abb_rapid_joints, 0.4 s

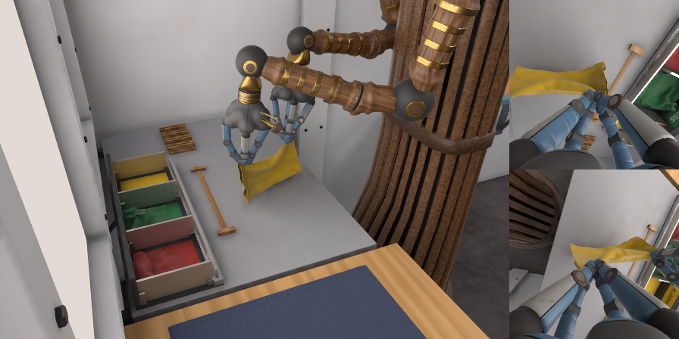R joints 2 -30 -15 131 5 -85 32, 367 -80 155, 24 26 -94, 91 -39 13, 0, tips 0 -7 182, 11 1 184, -1 7 181, -15 3 181. L joints -57 6 31 104 -3 -103 -87, 533 -8 154, 8 -5 -100, 39 92 -2, 0, tips 0 8 181, 10 0 184, -2 -7 181, -15 -3 181. Torso joints 604. Base. Camera 866 998 794, -29 -79 -54, -94 35 -2
T_ROB_R: MoveAbsJ [2.2,-30.2,-14.8,131.3,5.0,-85.4,32.1], vmax, fine, tool0;
T_ROB_R: g_MoveTo 0.0;
T_ROB_R: Set_thumb [0.0,-7.2,182.4];
T_ROB_R: Set_index [11.4,1.2,184.3];
T_ROB_R: Set_middle [-1.3,6.8,180.8];
T_ROB_R: Set_ring [-14.9,3.1,180.8];
T_ROB_L: MoveAbsJ [-57.3,6.3,31.1,103.6,-2.6,-103.3,-87.3], vmax, fine, tool0;
T_ROB_L: g_MoveTo 0.0;
T_ROB_L: Set_thumb [0.0,8.2,181.2];
T_ROB_L: Set_index [10.5,-0.4,184.0];
T_ROB_L: Set_middle [-1.7,-6.7,181.5];
T_ROB_L: Set_ring [-15.2,-2.7,180.8];
Set_torso [604.3];
Set_base [0.0,0.0,0.0];

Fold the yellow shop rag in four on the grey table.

T_ROB_R: MoveAbsJ [4.6,-29.5,-21.3,129.5,0.7,-85.8,50.0], vmax, fine, tool0;
T_ROB_R: Set_thumb [0.0,11.5,172.3];
T_ROB_R: Set_index [-16.9,0.0,168.3];
T_ROB_R: Set_middle [-0.3,-14.3,167.6];
T_ROB_R: Set_ring [8.1,0.3,166.8];
T_ROB_L: MoveAbsJ [-58.2,5.9,27.6,102.3,-8.1,-97.6,-98.8], vmax, fine, tool0;
T_ROB_L: Set_thumb [0.0,-9.8,170.6];
T_ROB_L: Set_index [-17.8,-0.2,168.2];
T_ROB_L: Set_middle [0.3,15.2,167.1];
T_ROB_L: Set_ring [7.6,0.4,166.6];
Set_base [0.0,-0.2,0.0];
